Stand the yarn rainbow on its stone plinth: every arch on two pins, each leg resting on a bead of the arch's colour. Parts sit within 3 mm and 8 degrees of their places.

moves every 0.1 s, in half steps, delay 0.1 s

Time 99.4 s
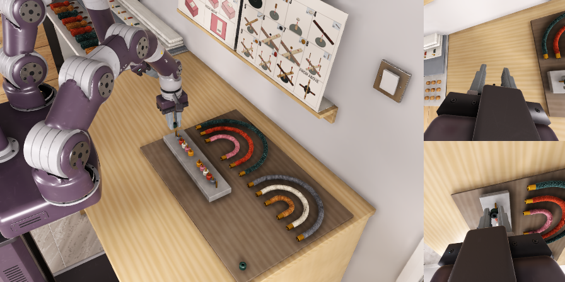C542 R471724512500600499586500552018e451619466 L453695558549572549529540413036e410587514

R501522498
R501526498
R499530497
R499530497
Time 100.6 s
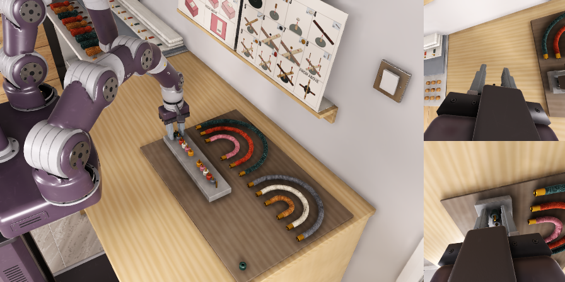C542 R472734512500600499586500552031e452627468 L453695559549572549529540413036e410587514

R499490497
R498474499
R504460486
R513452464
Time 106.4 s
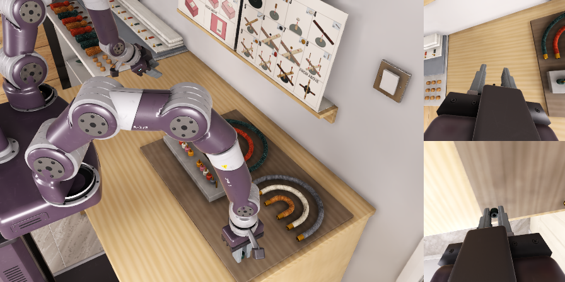C542 R522731395501600499586500551018e490610398 L454695558548572550529540413036e410587514

R474486602
R473488603
R473486603
R473484603
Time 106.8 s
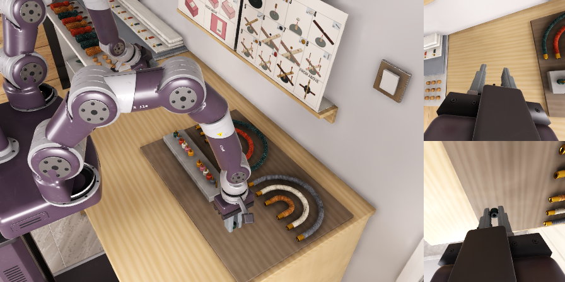C542 R516728416501600499586500551018e486607413 L454695558548572549529540413036e410587514

R473484603
R474484602
R475482600
R478480592
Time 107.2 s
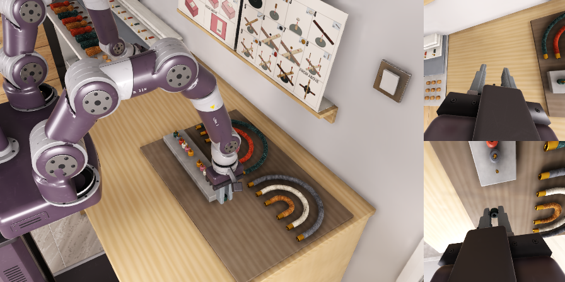C542 R511724438501600499586500551018e480605427 L454695558548572549529540413036e410587514

R483482569
R487488544
R493494522
R499498506502500501500
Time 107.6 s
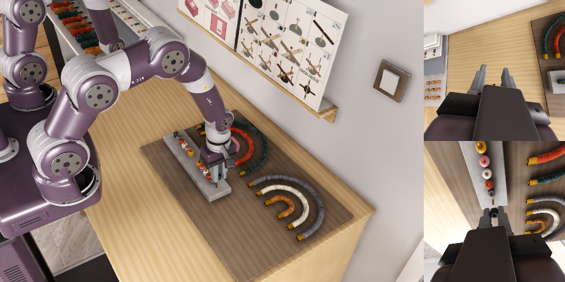C542 R508721452501600499586500551018e477604433 L453695558549572549529540413036e410587514

hold
R499498497
hold
hold
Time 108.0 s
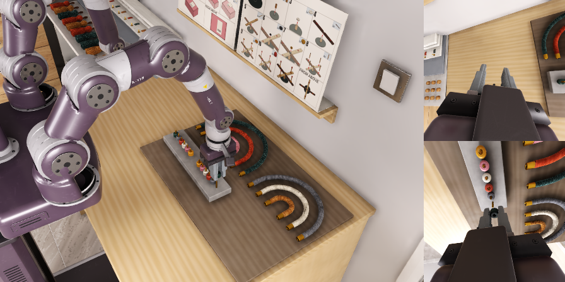C542 R508721452500600499586500551018e477604433 L453695558549572549529540413036e410587514

R495510497
R493520496
R495524497
R497524498
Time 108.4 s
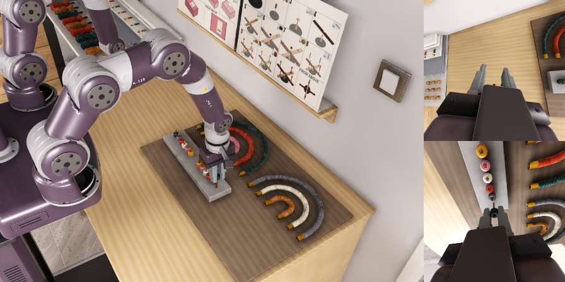C542 R507725452500600499586500551018e478607434 L453695558549572549529540413036e410587514

R498526499
R499530497
R499530497
R498526499
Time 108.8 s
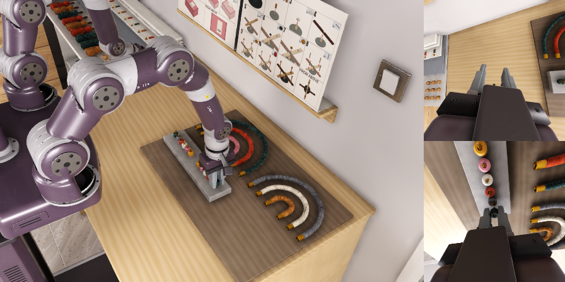C542 R507732451500600499586500551018e480612435 L453695558549572549529540413036e410587514

R498514499
hold
hold
R498498499500500500513
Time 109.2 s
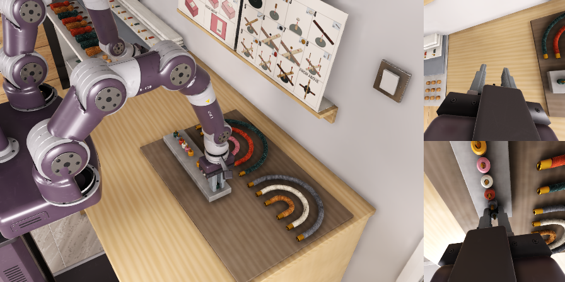C542 R507734452501600500586500551018e480614435 L453695558549572549529540413036e410587514

hold
hold
hold
R499490497
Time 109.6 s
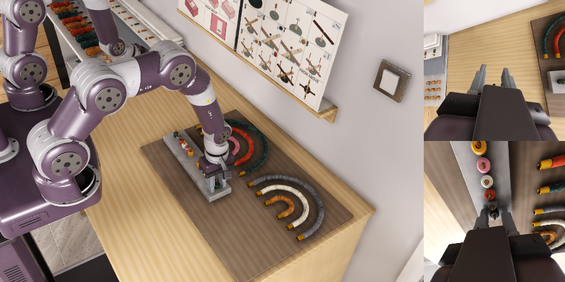C542 R507734452500600500586500551031e480614435 L453695558549572549529540413036e410587514

R498474499
R502458497500504500500
R510448495503512499500
R517458492503520499500
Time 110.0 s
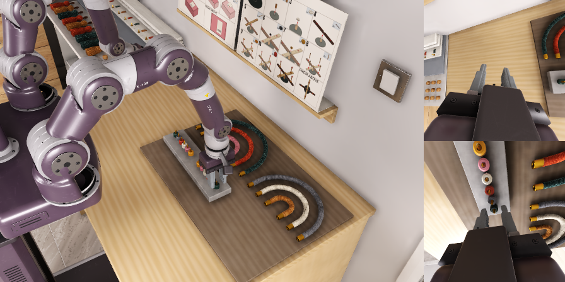C542 R508726451501600500588499548031e479607433 L453695558549572549529540413036e410587514

R525480487504530500500
R533496485506536499500
R536502485506538499500
R538504484506538499500
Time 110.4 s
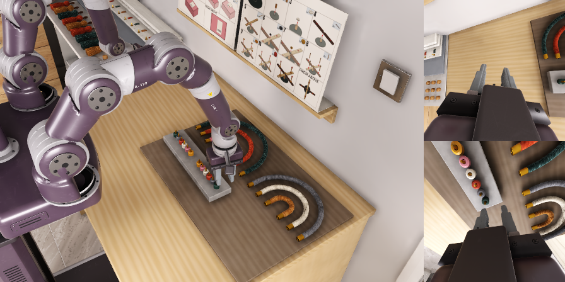C542 R515724448502600504597497524031e481607429 L454695558549572549529540413036e410587514

R542506479506538499500
R544508478507536497500
R547508478507536497500
R550510477506538499500
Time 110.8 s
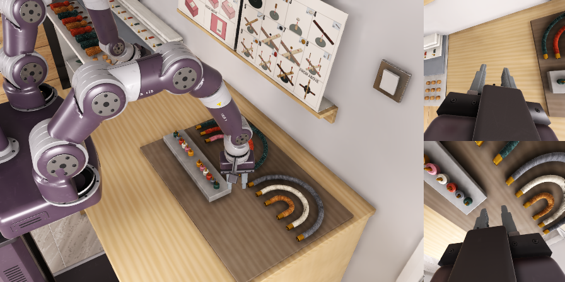C542 R525726444504600507600496496031e486611425 L453695558549572549529540413036e410587514

R551510475506538499500
R551508475505538496500
R550508477505536496500
R550508477507536497500
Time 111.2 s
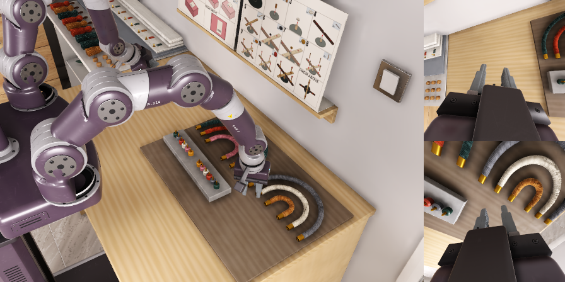C542 R536728439508599509595495468031e491616420 L454695558549572549529540413036e410587514

R550508477506538499500
R549506479506538499500
R544506478507536497500
R542506479505536496500
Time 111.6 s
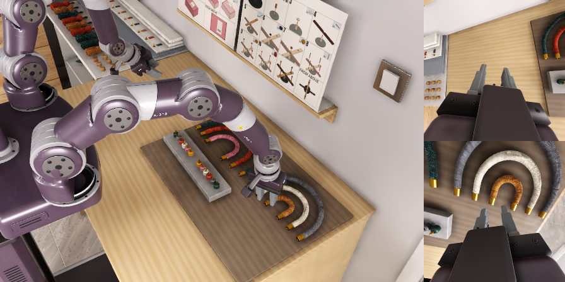C542 R547730435511599511582497443031e495622416 L454695558549572549529540413036e410587514

R538504481505538496500
R536502485507538497500
R530502486506534499500
R525502487504528498500
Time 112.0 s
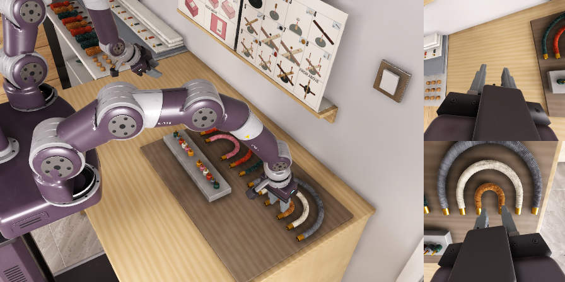C542 R555731431516598511563499422031e497626414 L454695558549572549529540413036e410587514

R517500492504522498500
R509498496503512499500
R501498498500504500500
R498498499
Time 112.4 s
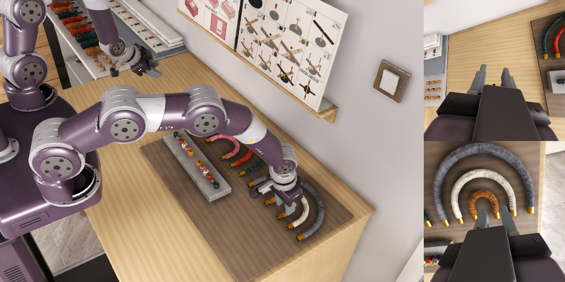C542 R558732430517598511554500416031e498628413 L454695558549572549529540413036e410587514

hold
hold
R499514497
R500530496
R499536497
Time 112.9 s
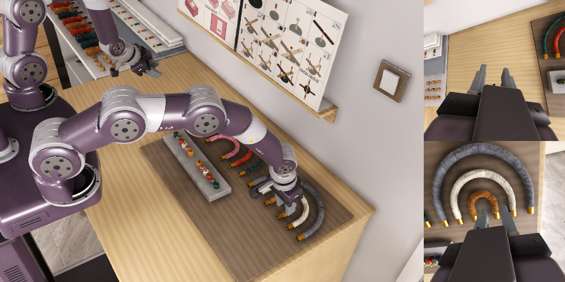C542 R558734430517598511554500416031e498631413 L453695558549572549529540413036e410587514

R500532500
R498518499
R498504499
hold
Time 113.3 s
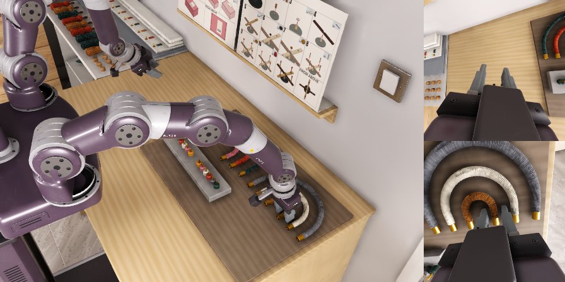C542 R558740429517598511554500416031e499635413 L454695558549572549529540413036e410587514

R497498501501500498469
hold
R498498499
hold
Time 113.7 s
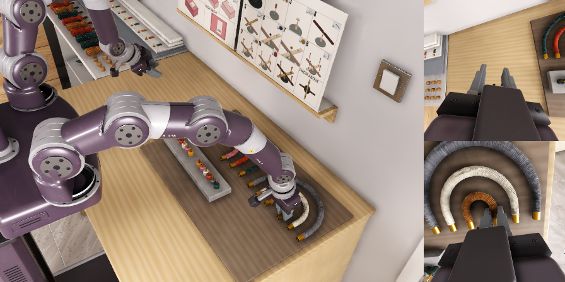C542 R558740429518598511554500416015e499635413 L454695558549572549529540413036e410587514

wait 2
R498480499 L507500488497506501500
R497464501 L518504476492510502500
R489452507498502492500 L531508458485516505500
R479448515497502482500 L543512439479522508500
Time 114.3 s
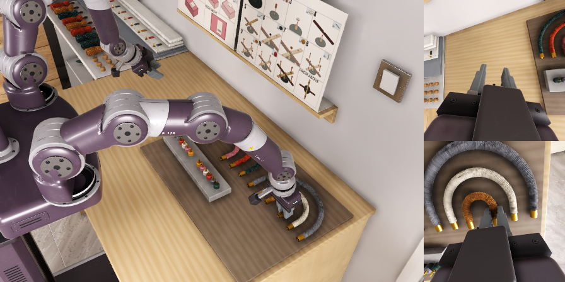C542 R558735430519598511554499416015e497628414 L457695555550575544525536410036e411587513

R468462525500502474500 L553514427474526507500
R457480532504502467500 L558516418473528509500
R446490542510500466500 L565516411473528509500
R439490549514498466500 L568516406473528509500
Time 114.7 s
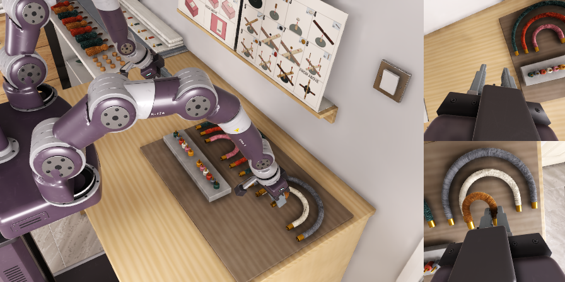C542 R550728436540591512551489415015e490617419 L469699539551584520505520402036e419587510

R435488551518496467500 L567518405474528507500
R434484549522494469500 L567518405476526508500
R436482545524494470500 L567516405476524508500
R441480541524494470500 L564516405477524507500
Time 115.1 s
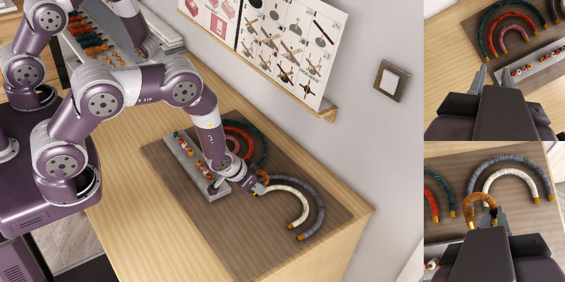C542 R536726446559576525551488415015e482616425 L485703520546588496485503401036e431590506

R450480535525496471500 L564516405477524507500
R460480527524496473500 L564514408476524508500
R471484520520496479500 L564514408475524510500
R483488513513498487500 L563512410474526507500
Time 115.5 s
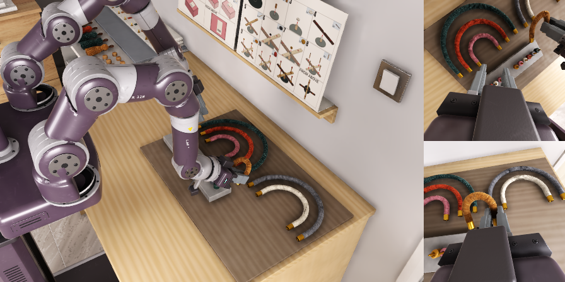C542 R526722453572558538551493415015e478620428 L500706500539588473469485406036e441600501

R492494505 L561512413474528507500
R497496501 L556510417473528509500
L549508425473526509500
L540506436474524507500
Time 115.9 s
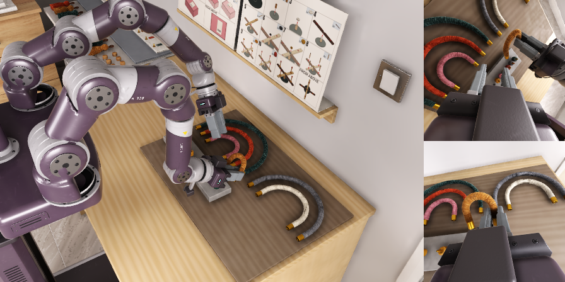C542 R524721454574553541551494414015e478621429 L514709482525583451453466419036e450617497

L530504452481518504500
L517502468486512503500
R497498501 L508500484492506502500
hold
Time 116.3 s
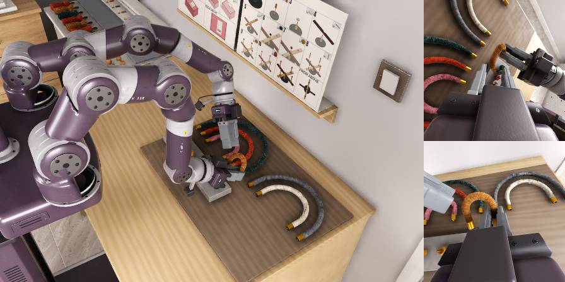C542 R525721454574553541552494414015e478621429 L520710473515577438445454430036e453630495

hold
hold
hold
L501504498499502497500
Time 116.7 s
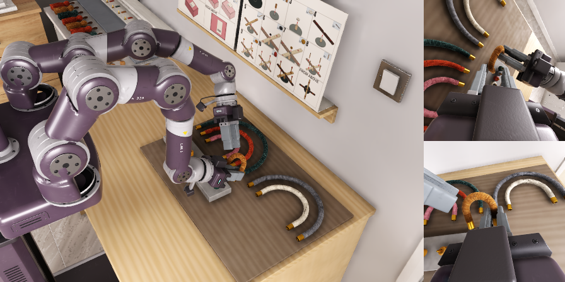C542 R524721454574553541552494414015e478621429 L520710472515577438445454430036e453631496

L507512497
L508520491
L507524485
L505522484
